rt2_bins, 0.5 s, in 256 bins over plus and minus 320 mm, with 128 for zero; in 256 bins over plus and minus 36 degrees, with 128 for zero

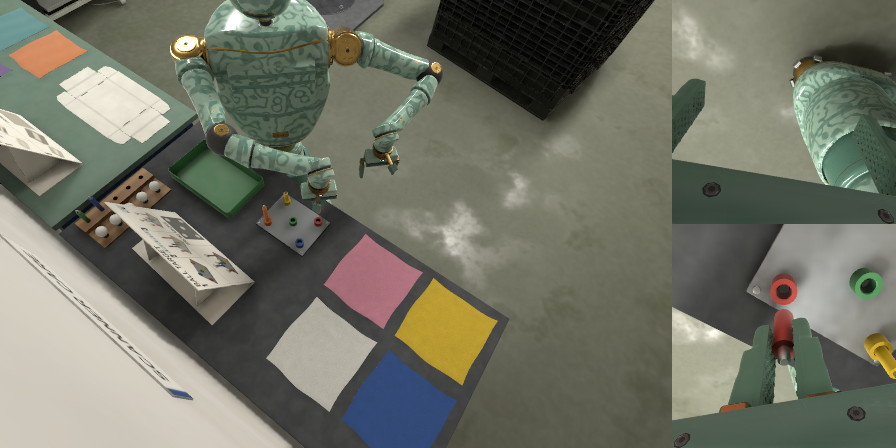R 460 98 140, -2 -1 -100, 0 -100 1, 14. L 322 340 100, 0 0 -100, 0 -100 0, 110. Base. Camera 1107 8 1227, -46 11 -88, 16 99 4

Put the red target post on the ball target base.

0 128 128 120 128 128 128 255 128 128 128 128 128 128 0 128 128 128
